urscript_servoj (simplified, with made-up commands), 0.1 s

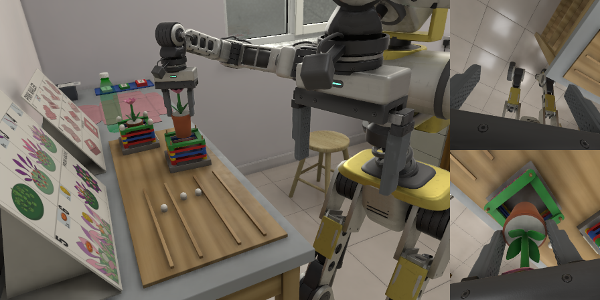R joints 108 91 -87 108 -84 109 -25, 329 -451 1054, 0 0 -100, 70 -72 0, 54. L joints 130 30 -109 87 -57 95 -128, 447 140 1152, 0 0 -100, 0 -100 0, 110. Torso joints 406. Base. Camera 770 339 1355, -54 -72 -43, -78 62 -7
right: servoj([1.8822, 1.5812, -1.5262, 1.8924, -1.4607, 1.9087, -0.4436])
right: rq_move(130)
left: servoj([2.2630, 0.5294, -1.8959, 1.5173, -0.9895, 1.6598, -2.2257])
left: rq_move(0)
set_torso([0.406])
set_base([0.000, 0.000, 0.0000])

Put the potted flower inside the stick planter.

right: servoj([1.8136, 1.6151, -1.5684, 1.9286, -1.4979, 1.8030, -0.4516])
right: rq_move(134)
set_base([0.000, 0.000, 0.0002])
